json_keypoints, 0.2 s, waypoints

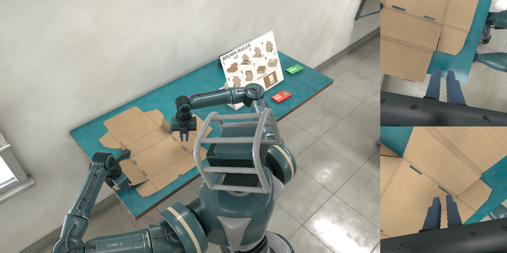R 458 -119 73, -1 0 -100, -62 -78 1, 12. L 386 230 100, 0 -27 -96, -100 -6 1, 12. Base. Camera -300 463 1128, 54 -44 -71, -63 -78 0
{"right": {"points": [458.7, -118.9, 193.3, 467.5, -106.9, 73.2, 447.7, -131.8, 73.4]}, "left": {"points": [385.9, 262.2, 215.4, 370.2, 229.4, 99.9, 402.5, 231.4, 99.5]}, "base": [0.0, 0.0, 0.000]}

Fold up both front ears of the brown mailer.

{"right": {"points": [444.7, -128.9, 208.3, 447.2, -115.0, 88.0, 437.7, -145.3, 88.5]}, "left": {"points": [386.1, 262.1, 215.0, 370.2, 229.1, 99.5, 402.6, 231.1, 99.1]}}
